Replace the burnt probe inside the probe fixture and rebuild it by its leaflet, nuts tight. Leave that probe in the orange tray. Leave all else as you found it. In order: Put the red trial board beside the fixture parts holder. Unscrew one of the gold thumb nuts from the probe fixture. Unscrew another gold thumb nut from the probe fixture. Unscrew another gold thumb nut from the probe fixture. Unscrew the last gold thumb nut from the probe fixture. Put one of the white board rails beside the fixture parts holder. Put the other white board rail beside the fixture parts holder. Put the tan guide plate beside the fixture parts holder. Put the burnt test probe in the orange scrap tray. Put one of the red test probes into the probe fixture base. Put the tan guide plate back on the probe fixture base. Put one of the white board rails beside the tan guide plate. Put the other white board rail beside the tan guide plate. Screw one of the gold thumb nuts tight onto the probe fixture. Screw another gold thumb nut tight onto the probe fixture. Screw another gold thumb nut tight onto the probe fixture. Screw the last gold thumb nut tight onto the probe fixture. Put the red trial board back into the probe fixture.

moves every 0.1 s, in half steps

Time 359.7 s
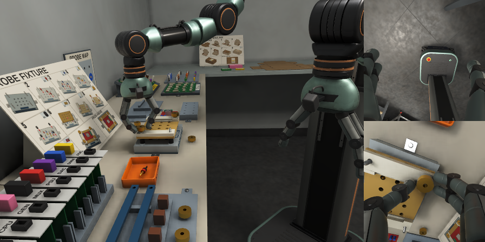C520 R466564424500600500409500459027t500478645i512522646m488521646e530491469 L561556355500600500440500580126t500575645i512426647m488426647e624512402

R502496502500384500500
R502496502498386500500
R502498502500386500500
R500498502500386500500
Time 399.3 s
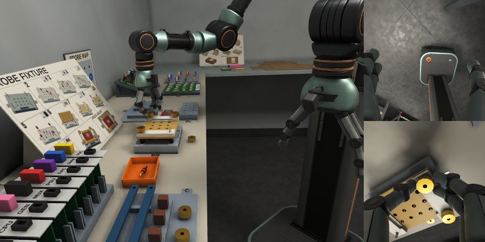C520 R468564457500600500556500583023t500480645i512521646m488520646e537505497 L561556355500600500440500580126t500575645i512426647m488426647e624512402

R504498499500386500500t500499499
R504496499500384500500
R504496499500386502500
R504498501500386502500t500499500
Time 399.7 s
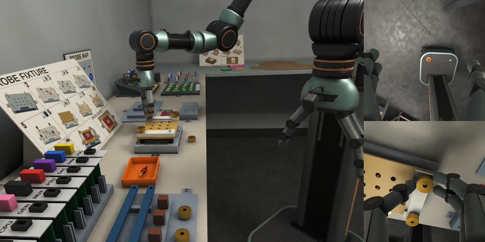C520 R469564457500600500465500594025t500479645i512521646m488521646e537505497 L561556355500600500440500580126t500575645i512426647m488426647e624512402

R504498501500382500500t500499501m500501500
R504498501500386500500t500499501
R502498502500388500500i500501500
R502498502500386500500t500499500
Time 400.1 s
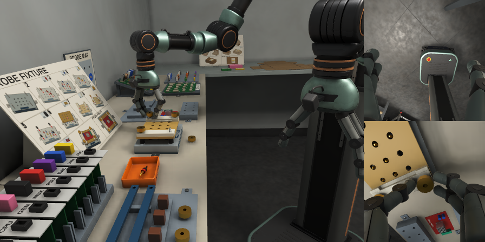C520 R469564457500600500411500546026t500478645i512521646m488521646e538505498 L561556355500600500440500580126t500575645i512426647m488426647e624512402

R502496502500384500500
R504496501500384500500
R502498504500384500500
R502498504500388500500
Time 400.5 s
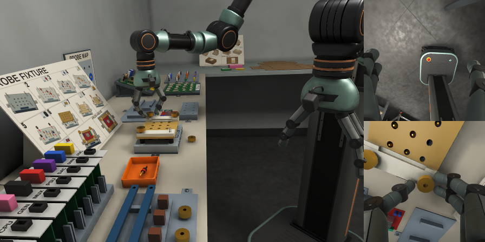C520 R469564457500600500411500454027t500477645i512522646m488521646e538505498 L561556355500600500440500580126t500575645i512426647m488426647e624512402

R502498502500386500500
R500498500500386500500
R500498500500386500500
R500496502500384500500
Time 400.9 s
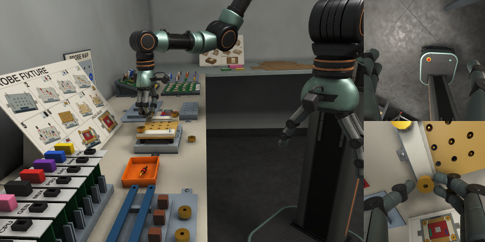C520 R469564457500600500476500403027t500477645i512522646m488521646e538505498 L561556355500600500440500580126t500575645i512426647m488426647e624512402

R500496502500384500500
R500496500500386502500
R502498498500384502500
R502498498500384500500
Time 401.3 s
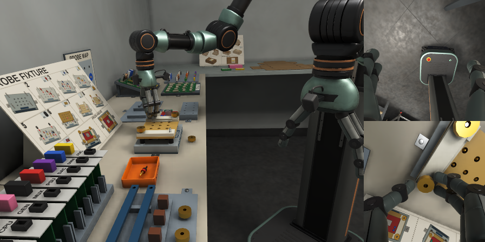C520 R468564457500600500547500412027t500477645i512522646m488521646e537505498 L561556355500600500440500580126t500575645i512426647m488426647e624512402

R502498500500384500500
R502496500500386500500
R502498500500386500500
R502498498500386500500
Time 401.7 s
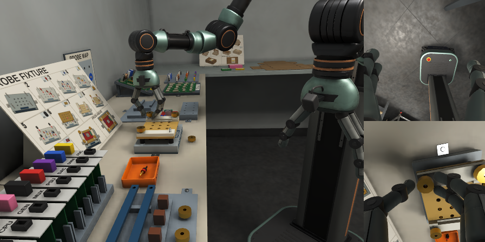C520 R468564457500600500599500487027t500477645i512522646m488521646e537505498 L561556355500600500440500580126t500575645i512426647m488426647e624512402

R502498498500384502500
R502496500500416502500
R504496499500462500500
R504498499500492500500
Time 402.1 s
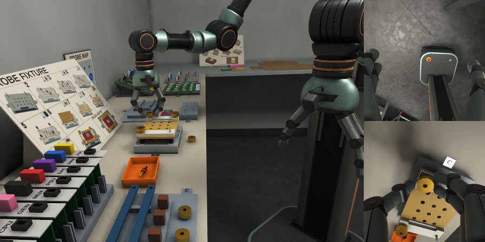C520 R468563457500600500594500535027t500477645i512522646m488521646e537505497 L561556355500600500440500580126t500575645i512426647m488426647e624512402

R502498500
Rt500501500i500499500m500499500
Rt500505500i500496500m500496500
hold
R502498502500502500500t500505500i500496500m500496500
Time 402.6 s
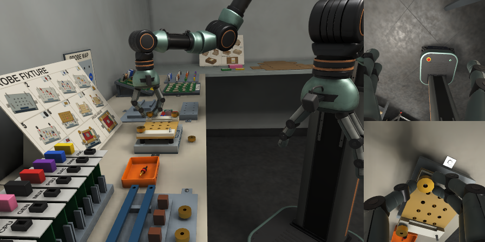C520 R468564457500600500594500535021t500481645i512519646m488519646e537505497 L561556355500600500440500580126t500575645i512426647m488426647e624512402

Rt500501500i500501500m500501500
R504498501500508500500t500508497i500495498m500494498
R504498501500518500500t500518492i500487495m500487495
R502498502500548500500t500525487i500481492m500481492
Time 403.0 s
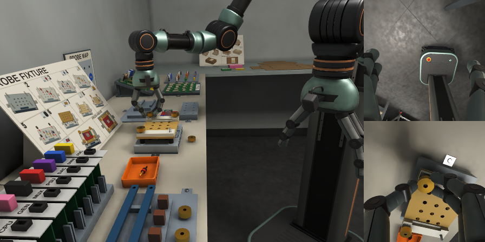C520 R468564457500600500597500524016t500483645i512516645m488517646e537505498 L561556355500600500440500580126t500575645i512426647m488426647e624512402

R502496502500586500500i500484494
R504496501500608500500t500524488i500484494m500481493
R504496501500614500500
R504496501500614500500m500481492
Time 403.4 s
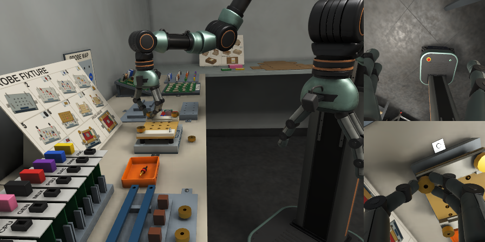C520 R468564457500600500586500448015t500484644i512515645m488517646e537505498 L561556355500600500440500580126t500575645i512426647m488426647e624512402

R504496501500614500500
R504496499500614500500
R504496499500616500500
R504496499500616502500
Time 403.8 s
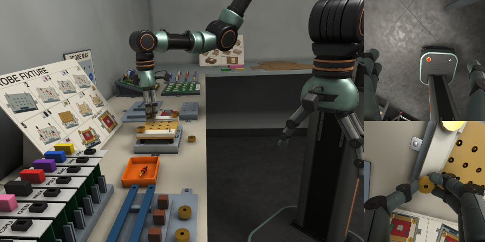C520 R469564457500600500529500404014t500484644i512515645m488517646e537505498 L561556355500600500440500580126t500575645i512426647m488426647e624512402

R504496499500614502500
R502496500500616500500
R502496500500616500500
R502496500500618500500
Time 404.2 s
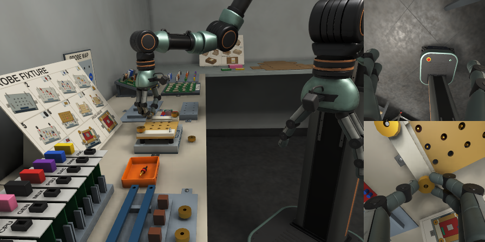C520 R469564457500600500438500421014t500484644i512515645m488516646e538505498 L561556355500600500440500580126t500575645i512426647m488426647e624512402

R502496500500614500500
R502496500500614500500
R502496500500616500500
R502496500500616500500
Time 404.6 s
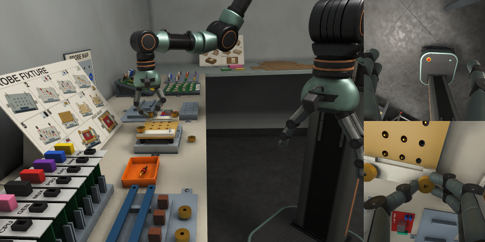C520 R469564457500600500400500494014t500484644i512515645m488516645e538505498 L561556355500600500440500580126t500575645i512426647m488426647e624512402

R502496500500616500500
R500496500500614500500
R500496500500614500500
R500496502500614500500
